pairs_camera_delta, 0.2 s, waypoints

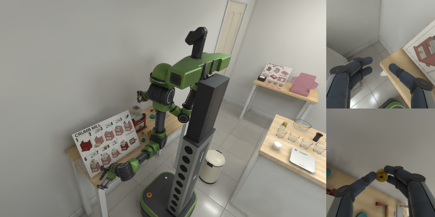R -220 -105 1516, -58 -3 81, 31 -93 20, 16, tips 0 -17 145, 12 15 146, -12 17 146. L -367 436 993, -71 65 27, -19 -55 82, 32, tips 0 25 145, 12 -24 146, -12 -24 147. Base. Camera 981, 11 -84 -53

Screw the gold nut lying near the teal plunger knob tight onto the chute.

R: position x=-10 y=-7 z=-16 rotation rx=+7.9 ry=-5.8 rz=-5.6 grip=-15 thumb thumb_x=+0 thumb_y=+8 thumb_z=-3 index index_x=+0 index_y=-5 index_z=-2 middle middle_x=+0 middle_y=-8 middle_z=-3 | L: position x=+0 y=+0 z=+0 rotation rx=+0.0 ry=+0.0 rz=+0.1 grip=-1 thumb thumb_x=+0 thumb_y=+0 thumb_z=+0 index index_x=+0 index_y=+0 index_z=+0 middle middle_x=+0 middle_y=+0 middle_z=+0 | base forward=+0 left=+0 turn_left=+0.0
